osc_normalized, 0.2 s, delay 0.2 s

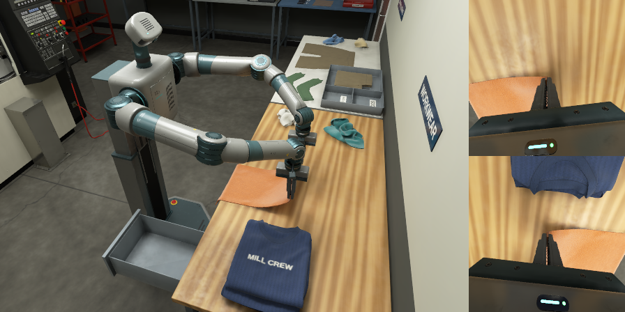R 766 -124 936, 5 0 -100, -100 0 -5, 4. L 768 124 936, 5 0 -100, 100 0 5, 3. Base. Camera 856 -1095 1941, -26 73 -63, 95 32 -2

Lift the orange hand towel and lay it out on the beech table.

[0.050, -0.001, -0.126, 0.004, -0.048, 0.000, 0.92, 0.050, 0.001, -0.126, 0.000, -0.049, -0.002, 0.94, 0.000, 0.000, 0.000]
